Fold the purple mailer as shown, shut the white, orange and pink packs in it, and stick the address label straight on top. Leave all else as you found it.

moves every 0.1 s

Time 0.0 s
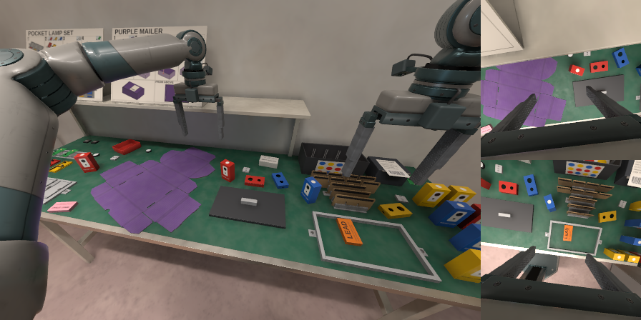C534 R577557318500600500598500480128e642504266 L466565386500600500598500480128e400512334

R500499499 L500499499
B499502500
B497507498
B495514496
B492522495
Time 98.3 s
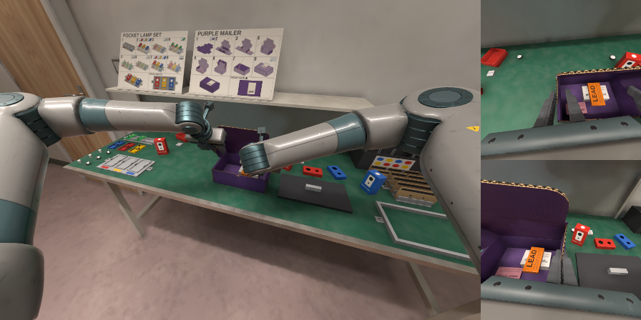C534 R528595385527560575593503464002e588525320 L478587397519576562597497475025e385529332

L489446465495509508500e491465481
L488443467493514512504
L492451475492517514500
L496462483491519514505
L499471490491520513500
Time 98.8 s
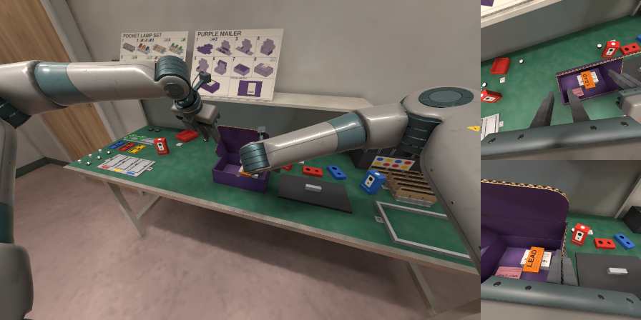C534 R528595385527560575593503464002e588525320 L474567386517584551590509456034e383515325

L501474494492521512504
L503476498493522511500
L506478501494522511505
L509480505494522511500
L511482508495522510506e527489511
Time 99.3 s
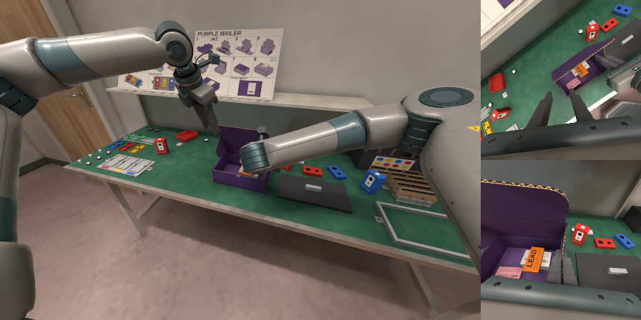C534 R528595385527560575593503464002e588525320 L476557385516592537569516429043e389511327

L514484512496521510500
L516485516496521510505
L519487519496521510500
L521489522496521510505
L523491523496520510500
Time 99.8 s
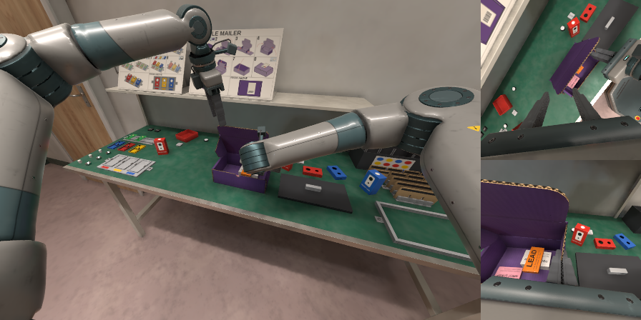C534 R527595385527560575593503464002e588525320 L482551393512596525540518410059e404507333

L524492524496520510507
L524495523496520510500
L524498522495521510500
L523501520495521509500
L522504517493521508500
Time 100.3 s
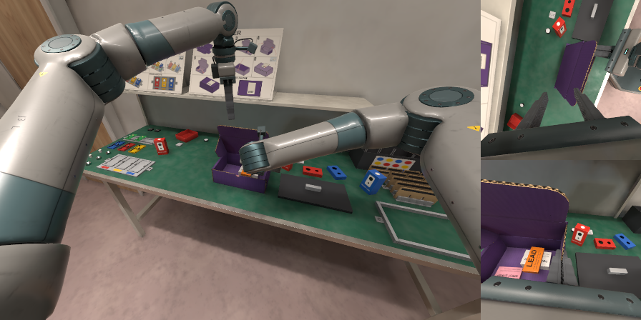C534 R527595385527560575593503464002e587525320 L492549403504599514509514401066e427507339

L519508512492520507500
L515512506491520506500
L510517499491520504500
L506520493490520503500e528515505
R500499499 L500523488492515501500e507514506
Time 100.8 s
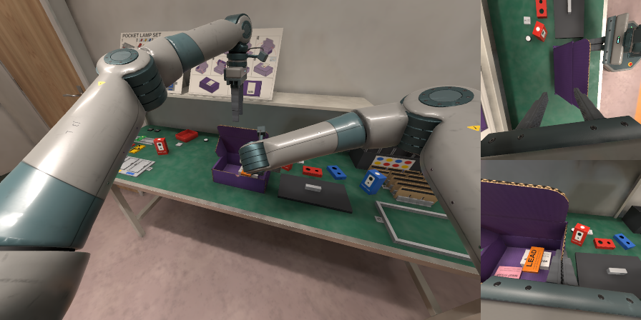C534 R527595385527560575593503464002e587525320 L498555405499600500478500403066e446512343

L497523485495509500500e491512506
L496517487497504500500
hold
hold
hold
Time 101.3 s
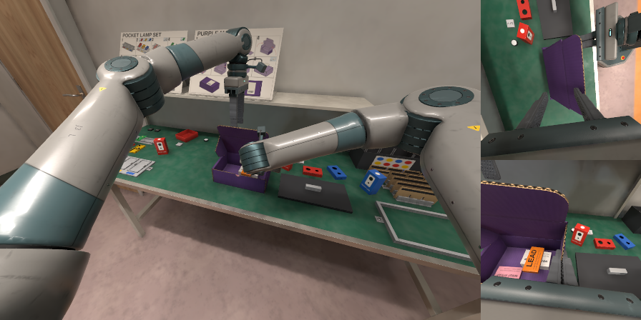C534 R527595385527560575593503464002e587525320 L497562402498600495470494405066e443515344

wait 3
L501499498
hold
hold
R501498499498500501500 L498501494
R501497500497500501500 L495504489500501500497
L493509484
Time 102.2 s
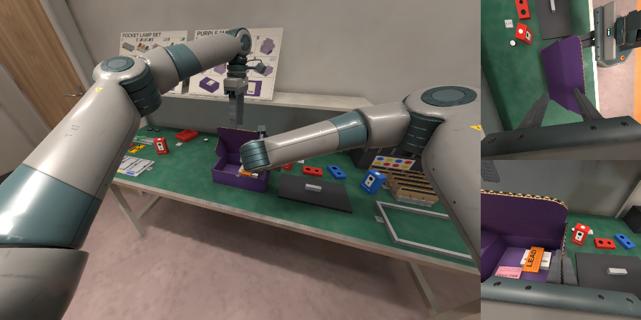C534 R527595385526561574593503465002e588525319 L497562400498600495469494405062e441515344

L493514482
L494519484500500500500
L495523488
L497525492
L498526496e493513504
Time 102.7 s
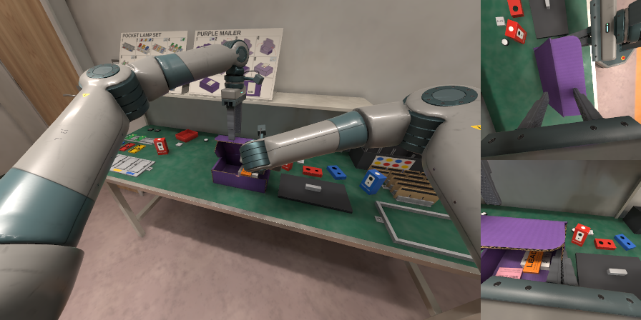C534 R527594385526561575594503465002e588524320 L495570395499600495469495405063e432518345

L499525499e497512504
L499524501500501500495e499511504
L500521503502501500500
R501499499500501500500 L500518504503500499490
L501513504505500499500
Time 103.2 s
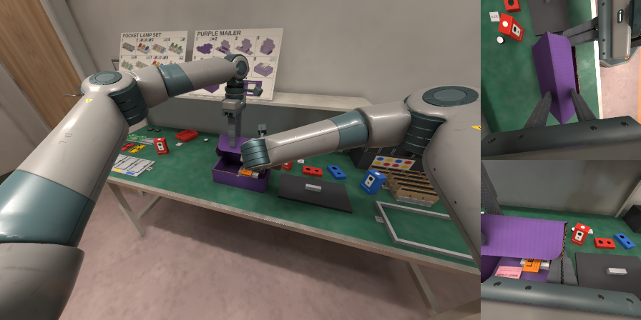C534 R528595385527562574593503464002e588525320 L495578396499600496469496405049e430521346

L501510504506500498490
L502508505507500498500
R500498500500501501510 L502508504505500498500
R500498500500500501507 L501506502
R499498495500500501511 L500503500
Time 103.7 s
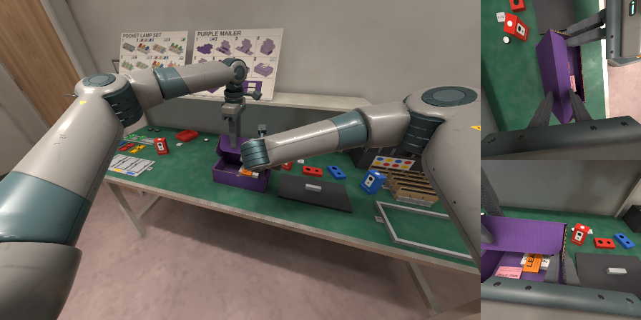C534 R528594385527562574593503464011e588525320 L496580398501600503469504405039e426522346

R495493476e497492498
R494487457498500500500e498485496
R512485455493500502500e521483488
R536488466486500504500e549487478 L500503498501500500500
R553491477482500506500 L498510493506500499500
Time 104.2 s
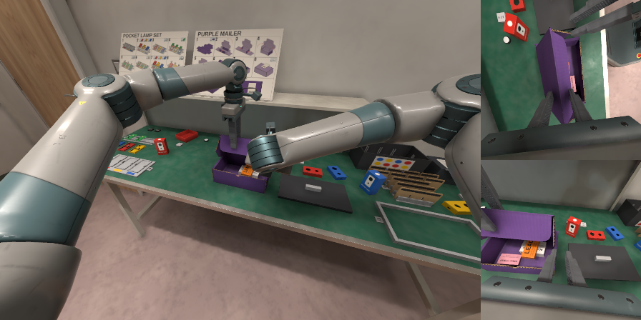C534 R533590371525569568593502464023e594519316 L496581398502600504469504405040e426523346

R557492481481500506500 L496518486512500497500
R553492480482500506500 L495522483517499495500
R551492480483499505500 L494522482520500493504
R557494485485494500500e554501463 L495520485518500493500
R565495491487487495500e554503459 L496518488515500494500
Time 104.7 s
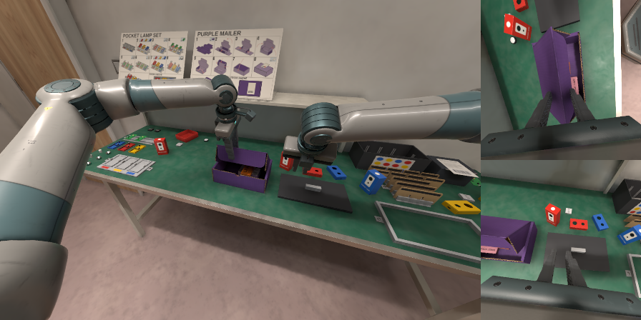C534 R556587364518585549595499467023e620519301 L493588392510595529470531410046e409525343

R569497493489481493500e552506456 L497517490513500496500
R569498493490479493500e551511454 L498516491511500496500
R568498492491478495500e548514452 L498515492509500497500
R567498493492477495505e544516452 L498514493507500497504e490507498
R566498493494477496500e541519452 L498514494506500498500
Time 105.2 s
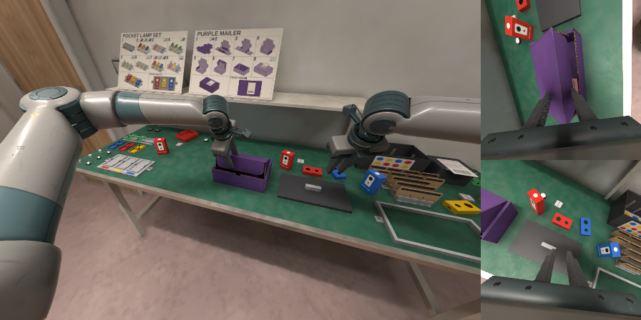C534 R585587361511590542599488500028e642523281 L492594389514589544472547416051e401528340

R566499494496477497500e537520452 L498512495505500498500
R566500494499478497500e533521452 L499505496496500501500
R566500495501478497500 L499498496486500504500
R566499496503478496500 L498495496479500507500
R566500496504478496506 L498498494476500508507
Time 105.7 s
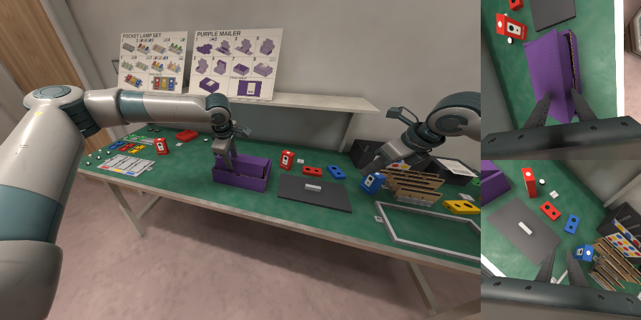C534 R613587359500590543593485532028e656532259 L492595388511594533471534411051e402527341

R566500497507479494500 L498502492476500508500
R566501498508479493500e516520459 L497506490475500507512
R567500499511480492500e513518461 L497510490475500507500
R567501500511481490500 L497512492476500508500
R567501500513483489500 L497513494476500508500
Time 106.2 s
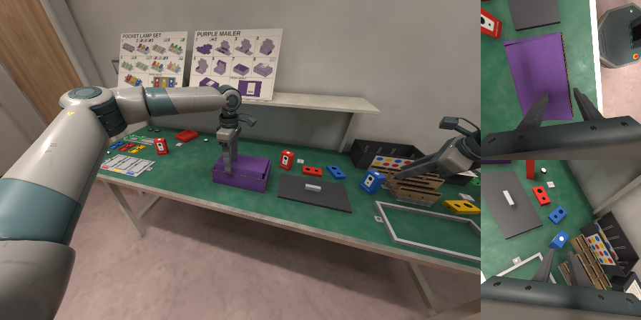C534 R642588359495584553578470555034e663541241 L491598384499600497469497405065e414529346

R567502501513485487504 L498513497479500507500
R568502501513487485500 L498513499
R568503502513488483500 L499512500497500501500
R568503502513489482500 L498508500502500500500
R569504503512491481500 L498501500
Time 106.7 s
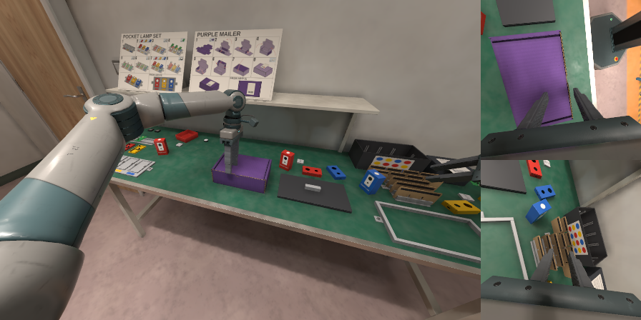C534 R672589360500574568556444561038e665548230 L491602384496599485469484406064e422533349

R569506504511493481500e501506492 L496480502501500500500e501488497
R569507506510495480500 L493460508502500498505e499479495
R568508505509496480500 L483458523505499493500e486482493
R568508504508497480500 L473473536508499489510e474495493
R568511505506498480500 L466489546509498487500
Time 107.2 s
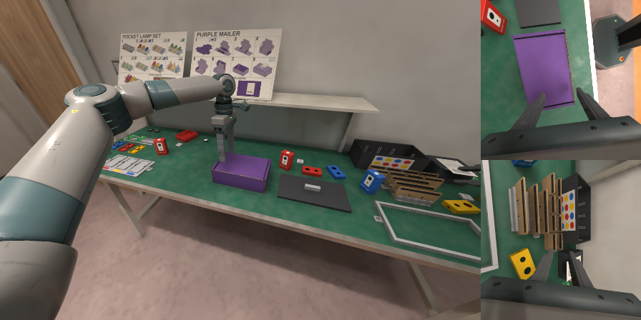C534 R701593361514562577533424556038e665550228 L485590393504600491469492405079e417528346

R567513508505499481500 L466494547509499486510
R567517508504500482500 L468493546509499487500
R562517507504501484500 L471492541509499488506
R536510504 L482494524
R508502500501502497500 L494498505502500498500
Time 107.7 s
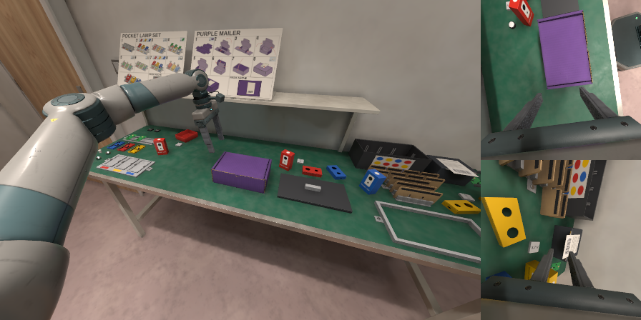C534 R726600364526554580515416552038e664555236 L474588409520598501470507405095e406532343

R492496499500501501500 L502500495500500501500
L502500494
R496498500
hold
hold
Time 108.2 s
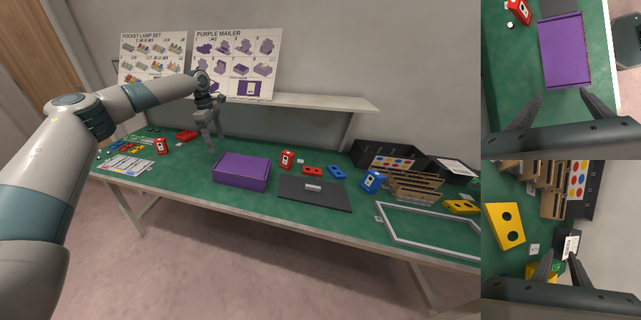C534 R724599364526555580517416552038e665554235 L475588408519598501470507405095e406532344

hold
hold
R498498499
R497497499
L498499499
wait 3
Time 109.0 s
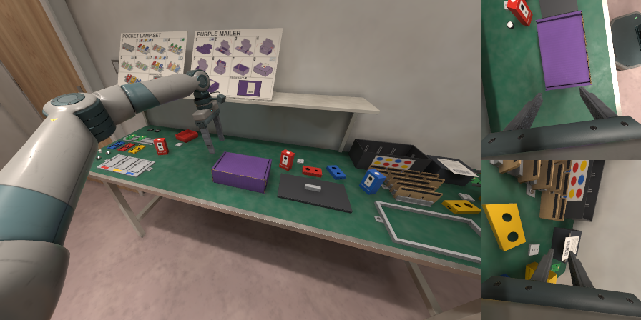C534 R723599364526555580517416552038e665554235 L475588408519598501470507405095e406532344

R504503520500501500495
R509507539
R510507545500501500500e485508565 L499500500
R508503534500501500486e486507552
R504498514e492500524
